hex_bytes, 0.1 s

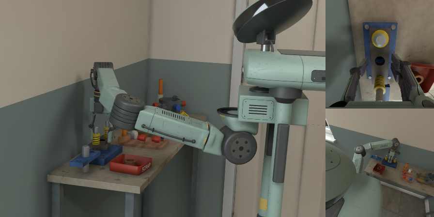R -209 517 1977, 0 100 0, 97 0 -26, 60. Base. Camera 600, 1 20 98, 100 -4 0

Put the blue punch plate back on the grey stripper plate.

8007FE72A81C82277780C800800800
